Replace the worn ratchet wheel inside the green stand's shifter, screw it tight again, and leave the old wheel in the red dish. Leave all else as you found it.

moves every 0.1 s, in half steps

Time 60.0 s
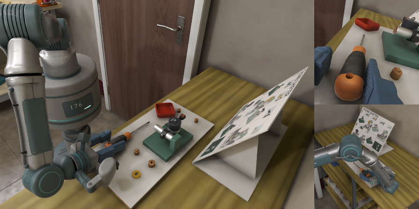C538 R476639370565528570573500432052e418548383

R501482501
R503464503499500501500
R510444504493500504500
R525434508485500511500
R548438513474500525500
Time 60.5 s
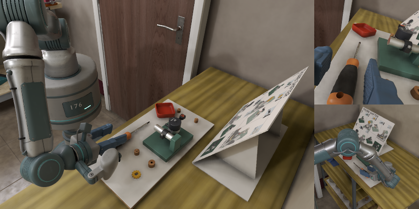C538 R478629370564534569573499432052e419538388

R564450514463500533500
R573458514457500537500
R574464513457500539500
R574472514458500540500
R573480515457500539500
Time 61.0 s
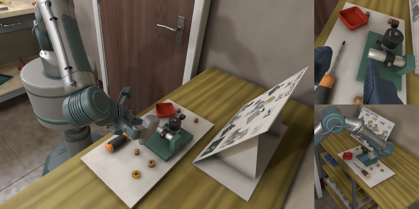C538 R496620373545574550574501432052e429517409

R573488514456500538500
R574494516456500538500
R574498516456502538500
R572496513459502535500
R562494511463500531500
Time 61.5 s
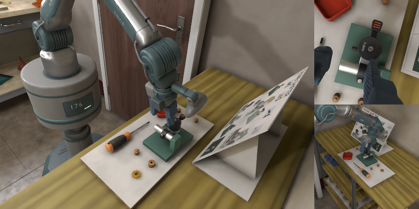C538 R516618376515597517573500432052e444514425

R548496508469500526500
R531496507478502517500
R515496505487502509500
hold
R499496499
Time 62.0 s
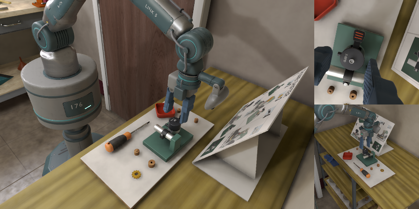C538 R524618378500600500573500432052e453517430

hold
hold
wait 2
R494498500
hold
hold
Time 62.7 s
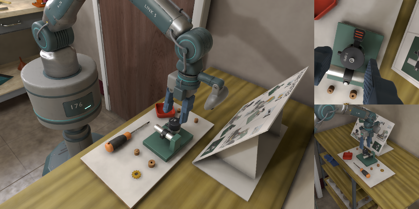C538 R524618377501600500573499432052e452517430

hold
R497506500
R497516500
R496530501501500501500
R496534501
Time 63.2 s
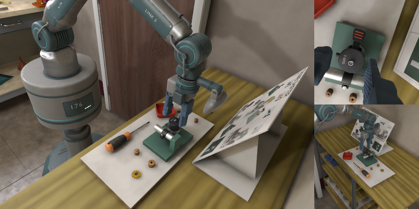C538 R523623377500600500573500432052e453518429

R494530503
R493520504
R494508505
hold
hold
hold
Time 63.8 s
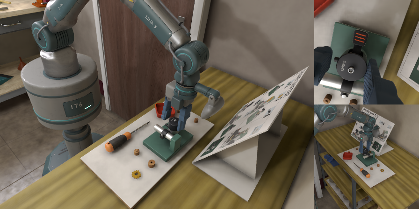C538 R523627378500600500573500432052e454520429

R497498500500500500487
hold
hold
R497496500500500500494
hold
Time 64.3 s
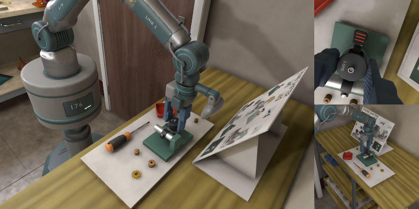C538 R523627378500600500573501432042e454520429

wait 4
R499496501
R499494501
R499490501
R497488500
R497488500
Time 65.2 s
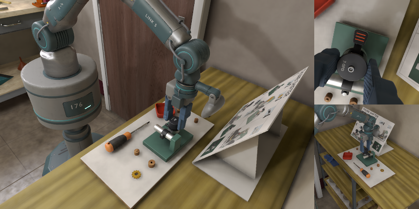C538 R523625378500600500573500432042e454519429

R497486500
R499486501
R499486501
R497486500
R497484500
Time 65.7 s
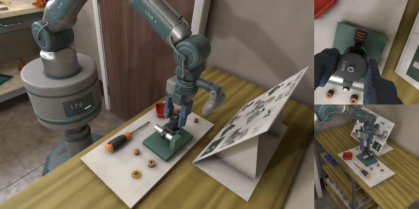C538 R523622378500600500573501432042e454518429

R496484501
R494486500
R494490497
R492492494
R490492493
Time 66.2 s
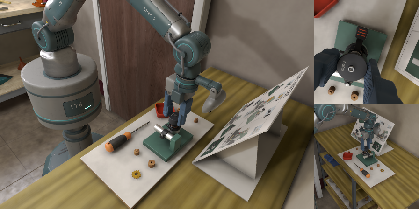C538 R522620377500600500573501432042e453517429

R490494493
R493496495
R494498497
hold
hold
hold
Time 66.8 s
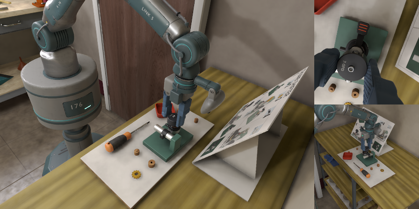C538 R521620376500600500573501432042e452517429

R493488498
R482482492
R463482477
R442490464
R426496452
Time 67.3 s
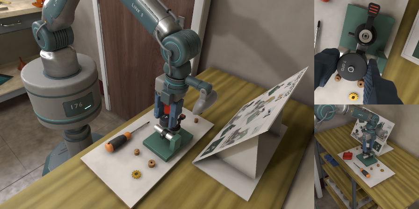C538 R512617370500600501573500432042e448515428

R413502444
R410514441
R410524441
R413532444
R413534444
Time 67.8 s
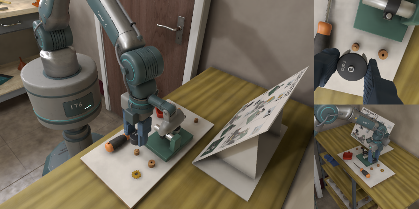C538 R490623355500600501573500432042e438513421

R414534446
R417536446
R431540455
R448548467
R470548482
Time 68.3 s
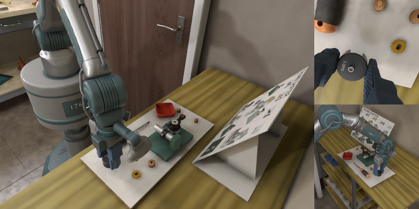C538 R472635343500600501573501432042e431516411

R486542494497500500500
R497532503
R500522503
R500512503
hold
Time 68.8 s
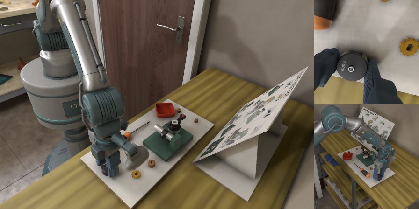C538 R471642343500600500573500432042e432519408

hold
hold
hold
R503498503
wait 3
R500498503500500500510
R500498503500500500505
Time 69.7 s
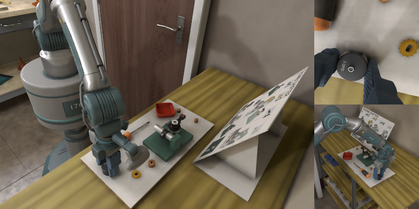C538 R471642343500600500573500432042e433519408

hold
hold
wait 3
R501496501
R503490500
R500482500
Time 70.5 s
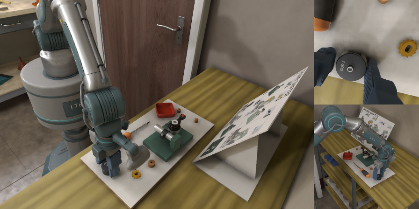C538 R472642343500600500573500432047e433519408

R501468501
R504452504
R521446516497500497500
R545446535495500494500
R566452551495500494500
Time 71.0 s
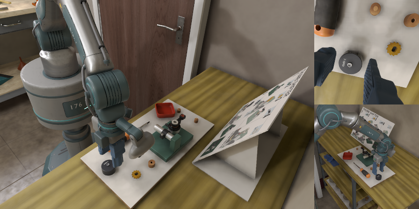C538 R476631346502600498573497432047e432514414

R575456559493500493500
R578460559492500491500
R579460561492500491500
R580464560493500492500
R582468561493500492500
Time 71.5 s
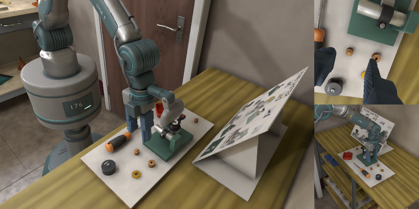C538 R497621361508599491572488432047e436507427

R582478561494500490500
R583488563492500488500
R576496559492500491500
R566502551494498492500
R549506537496498493500
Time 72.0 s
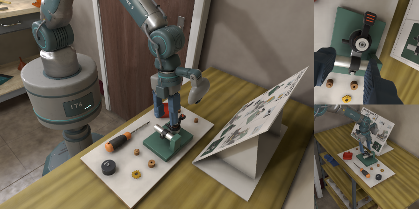C538 R518618376516598484571478433047e443507436

R530508524
R514506511
R504502505499500498500
hold
hold
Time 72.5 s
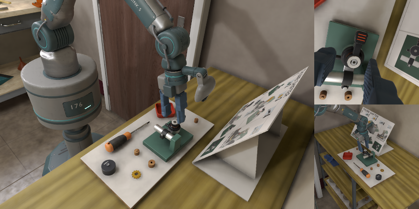C538 R523620379518597483571476434047e445507437

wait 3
R496498498
hold
hold
R497496500
hold
R497498500500500500488
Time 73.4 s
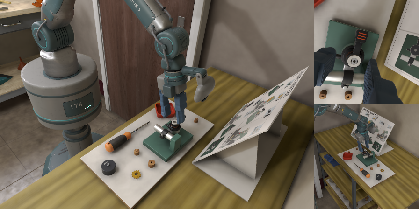C538 R522620379518597483571476434047e445507437

R498504501500502500500
R497510500
R496516501500502500500
R496520501500502500500
R495518504
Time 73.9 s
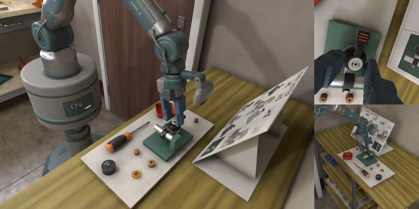C538 R522624379517597483570476433035e446509436

R495512504
hold
hold
hold
R496498501500500500486
hold
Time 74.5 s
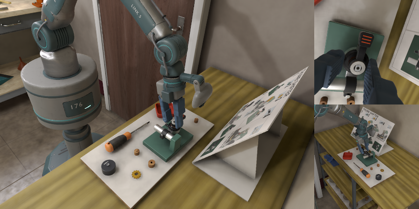C538 R522626379517597483570476433035e446509436

hold
hold
R498498501502500499493
hold
hold
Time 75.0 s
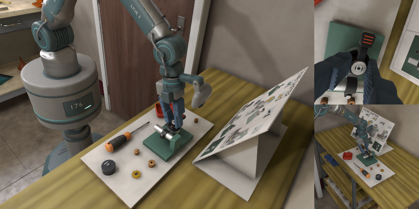C538 R521626379517597484570476433024e446509436

hold
R498486501
R497474500
R494462499
R489460499
